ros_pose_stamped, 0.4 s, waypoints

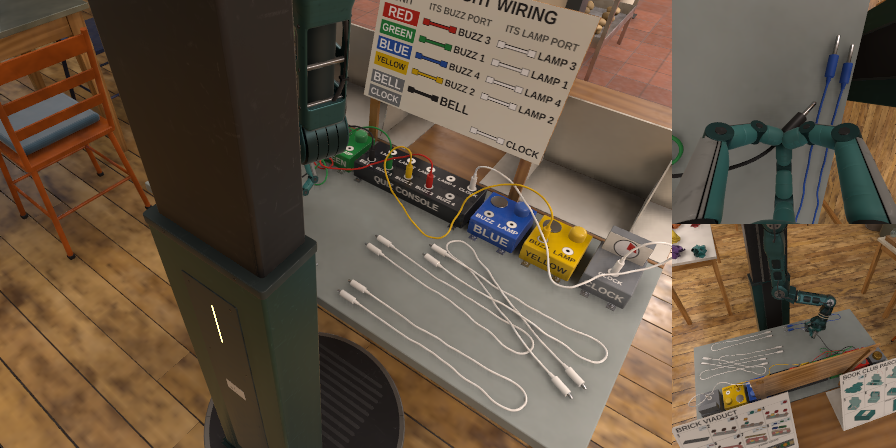R 177 159 44, -32 -24 -92, -90 39 21, 1, tips 0 -10 136, 6 3 132, -8 5 137. Base. Camera -417 -411 781, 57 43 -70, 60 -80 1
pose: {position: {x: 0.1766, y: 0.1586, z: 0.0437}, orientation: {x: 0.554, y: -0.807, z: 0.009, w: 0.203}}
gripper: {position: 0.0010}
thumb: {thumb_x: 0.0000, thumb_y: -0.0098, thumb_z: 0.1363}
index: {index_x: 0.0059, index_y: 0.0034, index_z: 0.1324}
middle: {middle_x: -0.0085, middle_y: 0.0049, middle_z: 0.1368}
base: {forward: 0.0000, left: 0.0000, turn_left: 0.000}

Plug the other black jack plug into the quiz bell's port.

pose: {position: {x: 0.2365, y: 0.2302, z: 0.0775}, orientation: {x: 0.587, y: -0.808, z: -0.008, w: 0.054}}
gripper: {position: 0.0000}
thumb: {thumb_x: 0.0000, thumb_y: 0.0033, thumb_z: 0.1274}
index: {index_x: -0.0044, index_y: -0.0028, index_z: 0.1246}
middle: {middle_x: 0.0085, middle_y: -0.0051, middle_z: 0.1218}
base: {forward: 0.0001, left: 0.0000, turn_left: 0.000}
